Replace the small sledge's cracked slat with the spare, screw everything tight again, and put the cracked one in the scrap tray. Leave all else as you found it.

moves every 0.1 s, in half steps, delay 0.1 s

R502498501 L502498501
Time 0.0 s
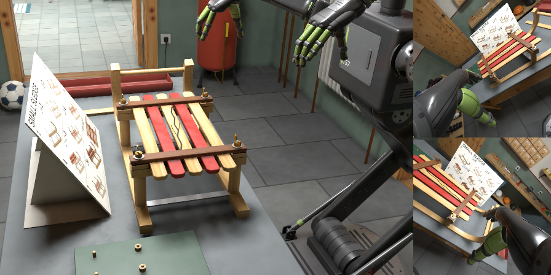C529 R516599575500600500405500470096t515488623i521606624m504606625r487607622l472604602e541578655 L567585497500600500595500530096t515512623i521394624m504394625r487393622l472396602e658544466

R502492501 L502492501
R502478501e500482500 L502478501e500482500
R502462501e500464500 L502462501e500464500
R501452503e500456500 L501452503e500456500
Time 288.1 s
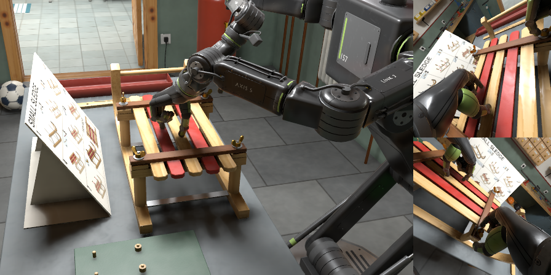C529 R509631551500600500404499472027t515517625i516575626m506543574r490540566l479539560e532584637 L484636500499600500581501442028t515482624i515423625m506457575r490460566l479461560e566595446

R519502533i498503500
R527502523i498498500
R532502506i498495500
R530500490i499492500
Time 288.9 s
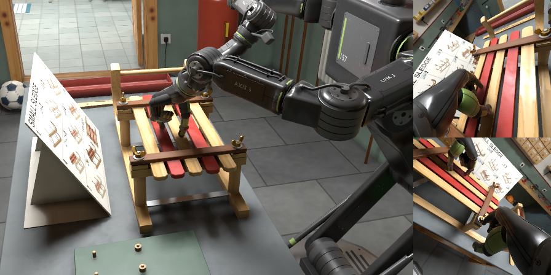C529 R517631554499600500404499473029t515517625i513580626m506543574r490540566l479539560e532584637 L483636501500600500581500442028t515483624i515424625m506457575r490460566l479461560e566595446

R496502483i502493499
Ri502496500e498494495
Ri502500501
Ri501502501
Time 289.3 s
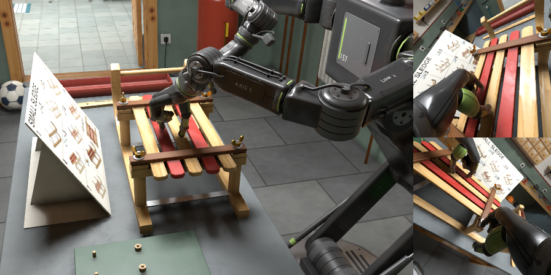C529 R518631551499600500404499473024t515517625i515570624m506543574r490540566l479539560e531584635 L484636501499600500581500442028t515483624i515424625m506457575r490460566l479461560e566595446

Ri500504501 Lt506490500
R491502495i500505501
R487502489501498498500i499506501 Li500500501
R484502485i499508501
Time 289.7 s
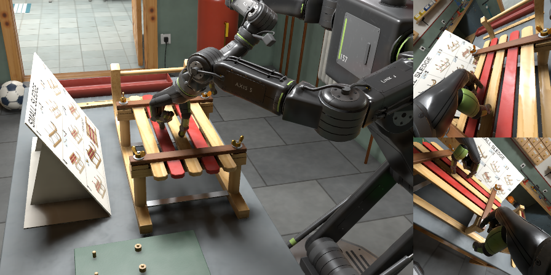C529 R518631551499600500404499472024t515517625i516569625m506543574r490540566l479539560e530583634 L484636501499600500581500442028t515482624i515423625m506457575r490460566l479461560e566595446

R482502487i499510501 Li501501500
R480502490i499513501
R479502492i499514501
Ri498516500 Lt506492499i500502500
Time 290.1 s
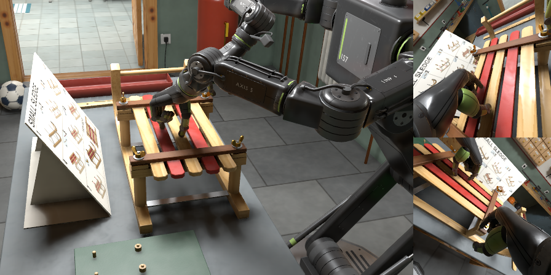C529 R516631548500600500404500471023t515517625i516568625m506543574r490540566l479539560e529583632 L484636500499600500582500442027t515482624i515422625m506457575r490460566l479461560e566595446

Ri498517500
Ri498518500 Li500503500
Ri498518501 Lt506492500
Ri497518500
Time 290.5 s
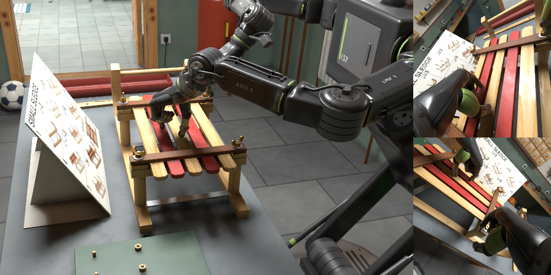C529 R515631547500600500404500471025t515517625i516571624m506543574r490540566l479539560e529584631 L484636500499600500582501442027t515482624i515423625m506457575r490460566l479461560e566595446

Ri497517500
Ri497517500 Li500504500
hold
Lt506493500
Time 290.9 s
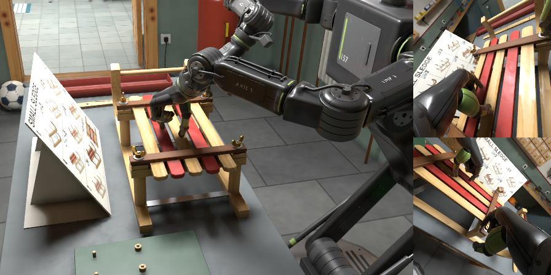C529 R516631547500600500404500471027t515517625i516575625m506543574r490540566l479539560e529584631 L484636500499600500582501442027t515482624i515423625m506457575r490460566l479461560e566595446

Li501504500
R487500506
R499500515
R510498523i497515499
R508492524 Li500504500
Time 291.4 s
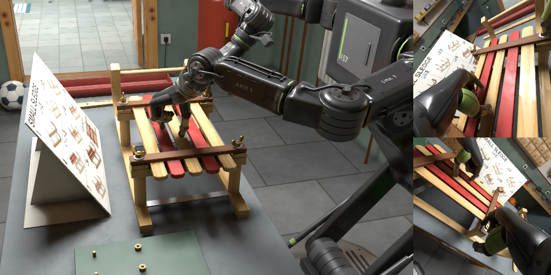C529 R516631548500600500405500470029t515517625i516580626m506543574r490540566l479539560e529584632 L484636500499600500582501442028t516482624i515423626m506457575r490460566l479461560e566595446

R502486516i497506499 Li500504500
R498474506500502500500i498501500
R496462500i501492501
R486468497i502488501
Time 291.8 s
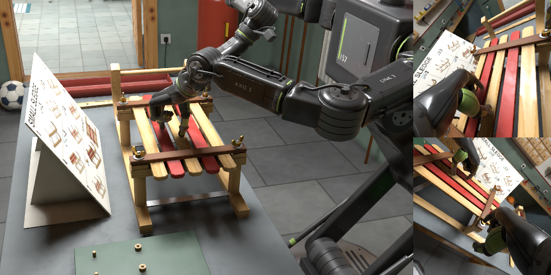C529 R518626551500600500404500472034t515517625i512589625m506543574r490540566l479539560e531581635 L483636501499600500582501442028t515484625i515425626m506457575r490460566l479461560e566595446

R475482493i502489500
R451492488e497492492 Lt505490499
R429498484i501497500e494496487
R413502480e490504481 Li500502499
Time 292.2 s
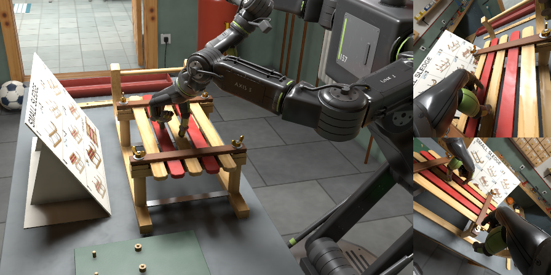C529 R512622550500600500404500472028t515517625i514577625m506543574r490540566l479539560e530579634 L483636501499600500582501442028t515484625i515425626m506457575r490460566l479461560e566595446

R402504476e487504473
R398504476
R398504476 Lt505490500
R400504477
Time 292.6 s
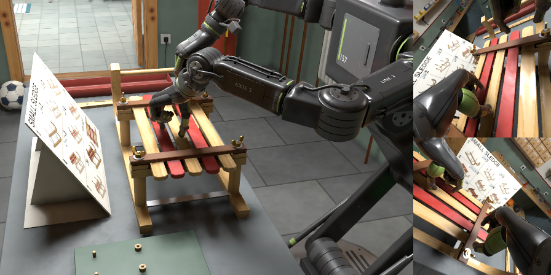C529 R492623544500600500404500472027t515517625i515577626m506543574r490540566l479539560e528580628 L484636501500600500582500442028t515483624i515425625m506457575r490460566l479461560e566595446

R400504477 Li500502501
R404504476e484502447 Li500501501
R410504477e486500446
R420502480e488502446 Lt505489499
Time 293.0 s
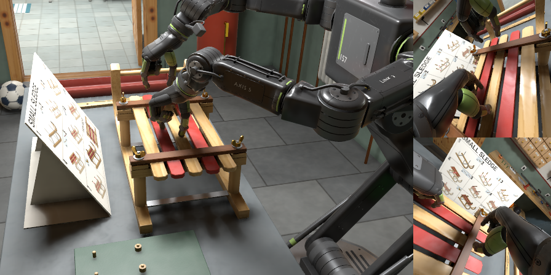C529 R471623539500600500404500472027t515517625i515577626m506543574r490540566l479539560e524581617 L483636501500600500582500442028t515483625i515425625m506457575r490460566l479461560e566595446

R433502485500500500500e493504452
R449502489e494502459
R462504492e498502471 Li500499500
R476502495 Lt504489499
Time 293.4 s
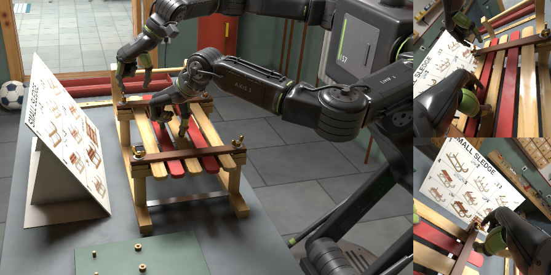C529 R455623535501600500404501472027t515517625i515577626m506543574r490540566l479539560e522582604 L483636501499600500582501442027t515483625i515425625m506457575r490460566l479461560e566595446

hold
hold
hold
hold
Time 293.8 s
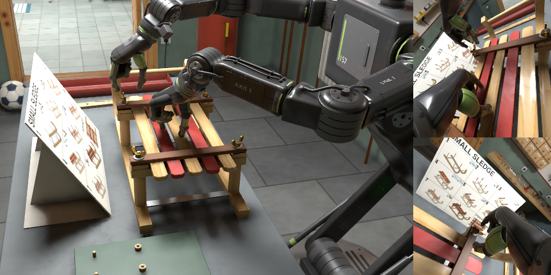C529 R454623534500600500404500472027t515517625i515577626m506543574r490540566l479539560e522582603 L484636501500600500582501442027t515483624i515424625m506457575r490460566l479461560e566595446

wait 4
R495502502
R493504502 Li500499500
hold
R496502500 Lt503489499
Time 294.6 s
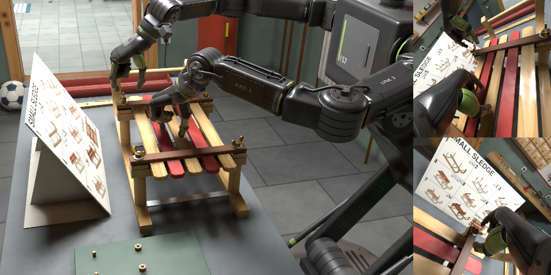C529 R453624534500600500404500472027t515517625i515577626m506543574r490540566l479539560e522582603 L484636501500600500582500442027t515483624i515424625m506457575r490460566l479461560e566595446

Li500499501
hold
R495504502
R492514505
R490524509500502500500
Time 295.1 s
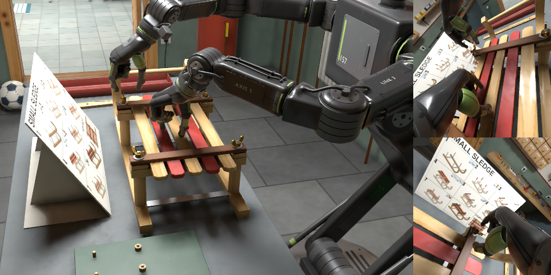C529 R453624535500600500404500472027t515517625i515577626m506543574r490540566l479539560e522582603 L484636500499600500582501442027t515482624i515424626m506457575r490460566l479461560e566595446

R493532508
R496530505 Lt503490499
R498518510
R500506517
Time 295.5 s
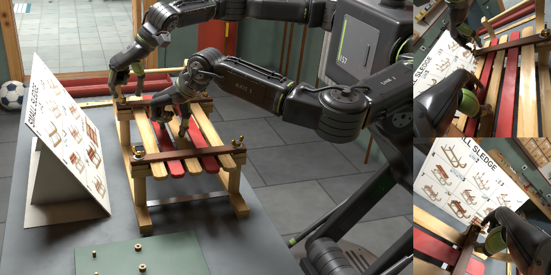C529 R452630536500600500404500473027t515517625i515577626m506543574r490540566l479539560e522585604 L484636501499600500582501442027t515482624i515424626m506457575r490460566l479461560e566595446

R507502522 Lt503490500
R515500523 Li500498500
R524500520
R528502511
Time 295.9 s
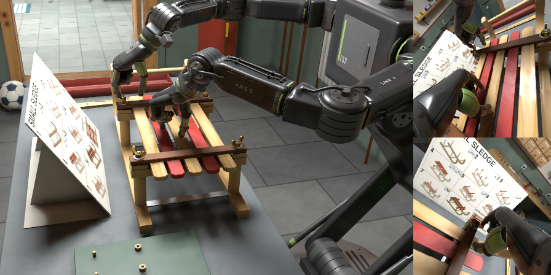C529 R454630540500600500404500473027t515517625i515577626m506543574r490540566l479539560e522585609 L484636501499600500582501442027t515482625i515424626m506457575r490460566l479461560e566595446

R529502496
R526502482i500495499
R516502470
R503502463i501494499e494494470 Li500497500
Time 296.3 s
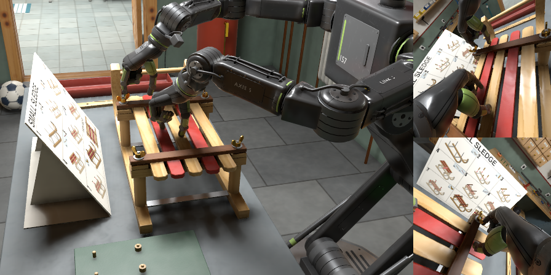C529 R461630539500600500404500473028t515517625i514579625m506543574r490540566l479539560e523586612 L484636501500600500582500442027t515483625i515425625m506457575r490460566l479461560e566595446

R492502460e493494461 Lt503489499
R480502462i502496500e495498457
R471504470e498500461
R463504484i501502501 Lt503490499
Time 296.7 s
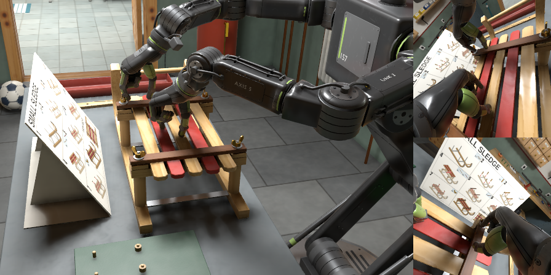C529 R459630533500600500404500473025t515517625i515571624m506543574r490540566l479539560e522585606 L484636501500600500582500443027t515482625i515424625m506457575r490460566l479461560e566594446

R462504505i500505501 Li500498501
R466502521i499506501 Li500499501
R477504532i499506501
R490502537 Lt503492499
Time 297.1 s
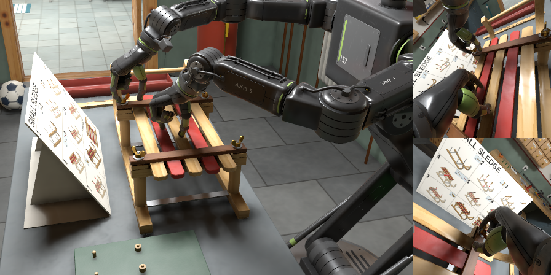C529 R453630532500600500404500472025t515517625i516572625m506543574r490540566l479539560e522585601 L484636500500600500582501442027t515482624i515423625m506457575r490460566l479461560e566595446

R502502539i498505500 Li500499500
R514502537
R523502528 Lt502491500
R531502514i499498500 Li500499501
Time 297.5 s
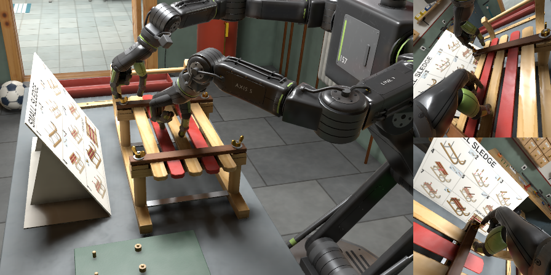C529 R454630539500600500404500472029t515517625i515580626m506543574r490540566l479539560e522585609 L484636500499600501582501442027t515483624i515424625m506457575r490460566l479461560e566595446

R530502499i499495500
R527502485i500494499
R517502472i501492499
R505502464i502492499 Li500497500
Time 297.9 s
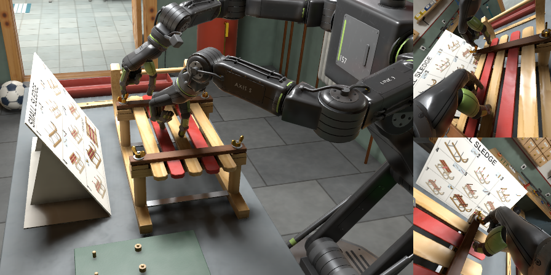C529 R460631540500600500404500473030t515517625i513581625m506543574r490540566l479539560e523585612 L483636501499600500582501442028t515483624i515425626m506457575r490460566l479461560e566595446

R494502459i502493500
R483502459i502495500
R474502467
R468504477e496498464 Li500496501
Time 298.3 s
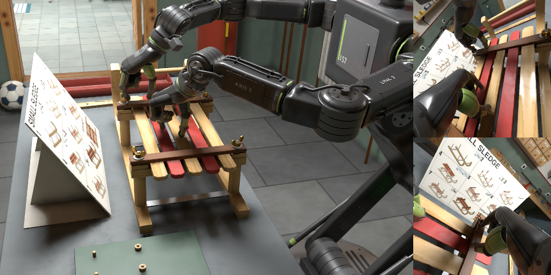C529 R459630533500600500404500474024t515517625i515570624m506543574r490540566l479539560e522586604 L484636501499600500582500443028t514483624i515425625m506457575r490460566l479461560e566595446

R462504498i500504501e500496477 Lt503490499
R466504515i500505501e501498496
R476504529i500506501 Li500498500
R486502537i499506501
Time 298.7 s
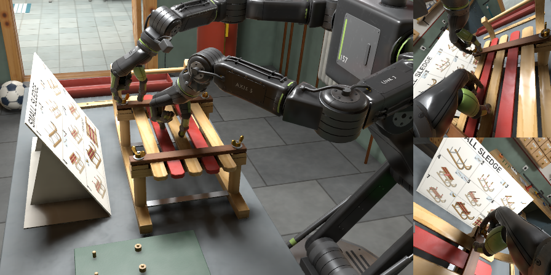C529 R453631532500600500404500472025t515517625i516572625m506543574r490540566l479539560e522585602 L484636500499600501582501442027t515482624i515423626m506457575r490460566l479461560e566595446

R500502540
R511502538i498504500
R523502530 Lt502492500
R530502516
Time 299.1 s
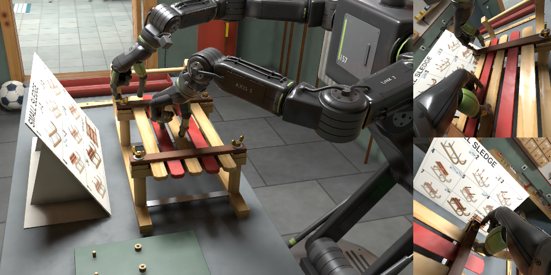C529 R453631539500600500404500472029t515517625i516580626m506543574r490540566l479539560e522586608 L484636500499600500582501442027t515482624i515423625m506457575r490460566l479461560e566595446

R532502501i499496500
R527502487i500494500
R519500473i500492500 Lt503491500
R509500465i501492499
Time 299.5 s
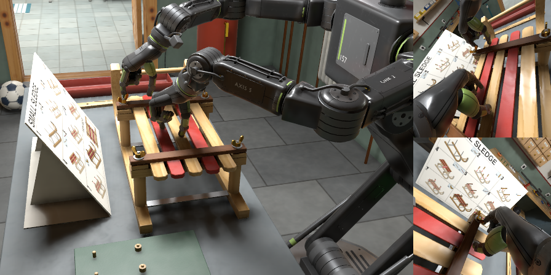C529 R460631540499600500404500473030t515517625i513581626m506543574r490540566l479539560e523586612 L484636501500600500582500442028t515483624i515424625m506457575r490460566l479461560e566595446

R496500460i502492499 Lt503490500
R483502459i502493499
R475502465
R469504473i502499500 Li501497501
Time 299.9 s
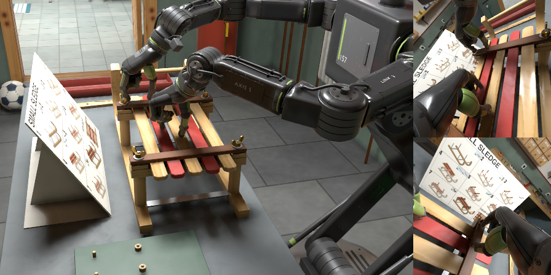C529 R459631535500600500403500474026t515517625i514573624m506543574r490540566l479539560e522586607 L484636501500600500582500443028t515483625i515424625m506457575r490460566l479461560e566595446

R462504494i501504501e497496475 Li501497501
R463504512i500506501
R472502528i499507502 Lt503492499
R486502537i499507501
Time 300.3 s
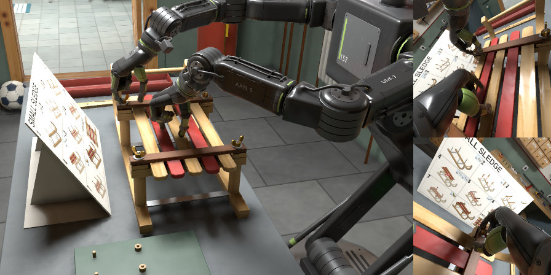C529 R453631532500600500404500472025t515517625i517571625m506543574r490540566l479539560e522586602 L484636500499600500582501443027t516482625i516423626m506457575r490460566l479461560e566595446

R497502542i498506501 Lt502493499
R508502540i498505500
R519502533 Li499498500
R528502521 Li499498500
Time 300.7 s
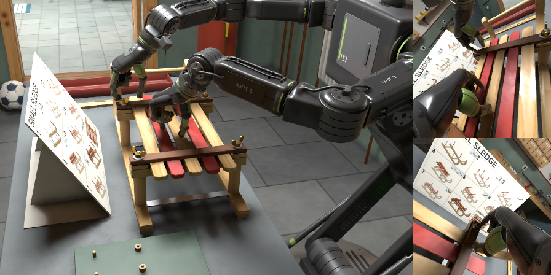C529 R454631539499600500404500472030t515517625i515581626m506543574r490540566l479539560e523586610 L484636500499600501582501442027t516482624i516424626m506457575r490460566l479461560e566595446

R531502508i499495499
R528502494i499492499
R522502476i500490499
R513502466i501489500e495494479
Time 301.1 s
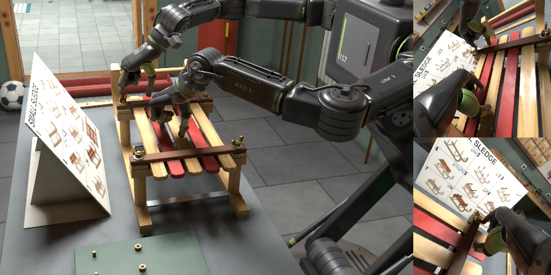C529 R460631540499600500404499473031t515517625i513583625m506543574r490540566l479539560e523586612 L483636501499600500582501442028t515484624i515425625m506457575r490460566l479461560e566595446

R502500460i502489500e497494469
R492500454i502491500e494498459 Lt503490500i500496501
R480502452i502494500e494502455
R470502465i502499500e496502460
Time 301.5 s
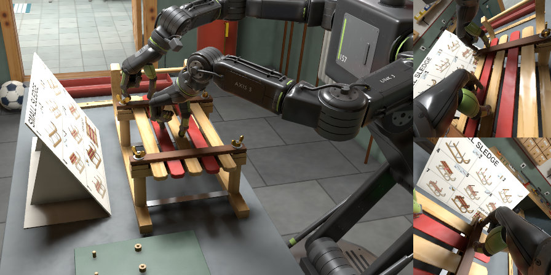C529 R459631535500600501403500475024t515517625i514570625m506543574r490540566l479539560e522585605 L484636501499600500582501443028t514484624i514425625m506457575r490460566l479461560e566595446

R470504478i501505501e497504469 Lt504489500i501495501
R469506491i500512502e498502482
R473506505i500518503 Li501496500
R478506519i499525504
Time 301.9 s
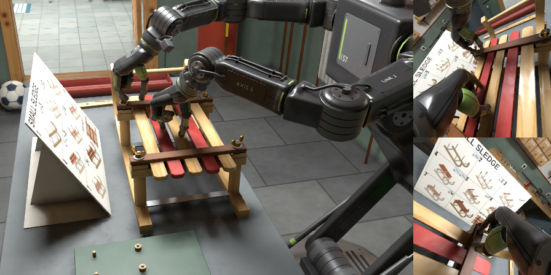C529 R454631534500600500404500473017t515517625i517557621m506543574r490540566l479539560e522585602 L484636501499600500582501443027t514481625i515423626m506457575r490460566l479461560e566595446

R489508530i499528504 Lt504493499
R498508538i498532504
R507512537i497532503 Lt504495500i500501500
R514516525i497519500 Lt504496500
